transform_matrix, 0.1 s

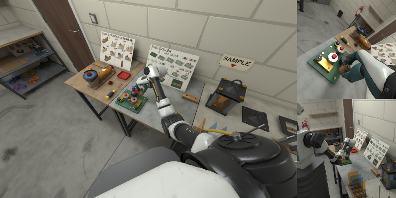R 570 -183 122, 4 2 -100, 65 76 4, 17, tips 15 31 124, 24 63 125, 6 64 125, -10 43 56, -22 42 51. Base. Head -22 52. Camera 62 -32 701, 57 -23 -79, -38 -93 0
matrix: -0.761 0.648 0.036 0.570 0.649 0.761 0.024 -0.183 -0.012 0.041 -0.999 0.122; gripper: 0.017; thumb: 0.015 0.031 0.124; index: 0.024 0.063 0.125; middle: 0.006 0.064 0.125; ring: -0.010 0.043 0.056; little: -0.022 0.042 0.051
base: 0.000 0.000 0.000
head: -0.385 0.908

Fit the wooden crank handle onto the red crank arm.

matrix: -0.761 0.648 0.036 0.570 0.649 0.761 0.024 -0.183 -0.012 0.042 -0.999 0.123; gripper: 0.004; thumb: 0.015 0.032 0.124; index: 0.024 0.063 0.124; middle: 0.006 0.063 0.125; ring: -0.011 0.042 0.056; little: -0.021 0.042 0.051
